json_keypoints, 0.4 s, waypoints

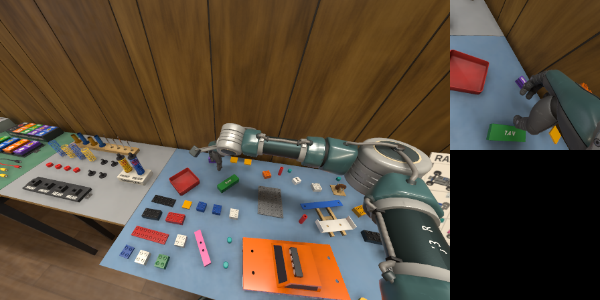R 533 138 943, 0 0 -100, 83 55 1, 40, tips 14 19 124, 24 74 125, 6 74 125, -10 41 66, -21 39 59. Base. Camera 136 18 1393, 72 15 -68, 21 -98 0
{"arm": {"points": [532.3, 137.2, 1063.4, 507.9, 121.2, 943.2, 557.8, 154.1, 943.6], "thumb": [14.4, 19.4, 124.4], "index": [23.7, 74.2, 125.3], "middle": [6.3, 74.2, 125.2], "ring": [-10.0, 40.8, 66.2], "little": [-21.1, 39.4, 59.4]}, "base": [0.0, 0.0, 0.000]}

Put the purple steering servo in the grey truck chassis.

{"arm": {"points": [532.5, 137.0, 1063.3, 508.0, 121.2, 943.1, 557.9, 154.1, 943.5], "thumb": [14.6, 19.5, 124.4], "index": [23.6, 73.8, 125.2], "middle": [6.3, 73.8, 125.1], "ring": [-10.0, 40.7, 65.7], "little": [-21.5, 39.5, 58.8]}, "base": [5.3, 41.3, 0.008]}
